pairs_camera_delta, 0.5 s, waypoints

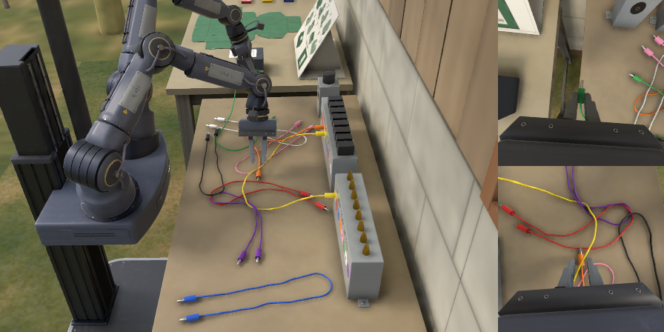R 28 -21 1523, 1 97 24, -100 0 8, 22. L 17 -363 1892, 38 75 53, -3 59 -81, 12. Base. Camera 1741, -4 -81 -59

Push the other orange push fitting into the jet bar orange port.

R: position x=-20 y=+14 z=+29 rotation rx=+2.3 ry=+1.0 rz=+0.5 grip=-5 | L: position x=+0 y=+0 z=+0 grip=-12
